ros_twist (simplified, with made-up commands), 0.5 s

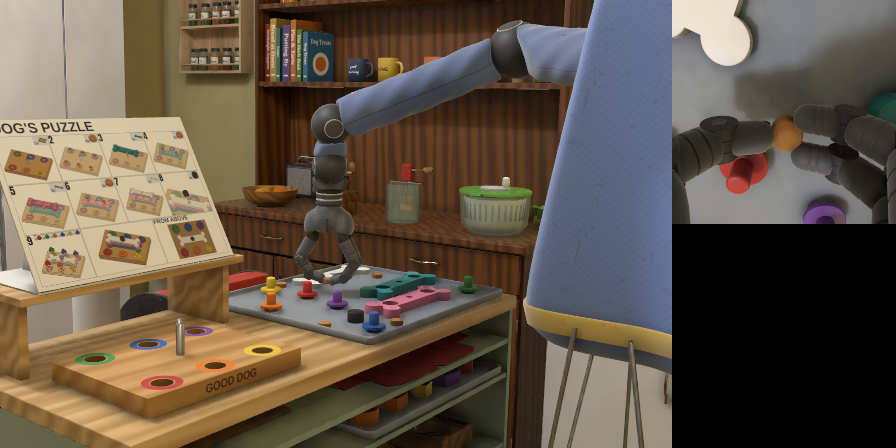R 863 -372 913, 0 0 -100, -93 -38 0, 12, tips 0 -19 158, 15 16 160, -15 16 159. Base. Camera -244 1116 1338, 58 -80 -15, -81 -59 1

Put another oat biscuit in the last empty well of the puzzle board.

twist: {linear: {x: -0.065, y: 0.191, z: 0.078}, angular: {x: 0.00, y: 0.00, z: -0.47}}
gripper: {position: 0.000}
thumb: {thumb_x: 0.000, thumb_y: 0.000, thumb_z: 0.000}
index: {index_x: 0.000, index_y: 0.000, index_z: 0.000}
middle: {middle_x: 0.000, middle_y: 0.000, middle_z: 0.000}
cmd_vel: {linear: {x: 0.000, y: 0.000}, angular: {z: 0.000}}
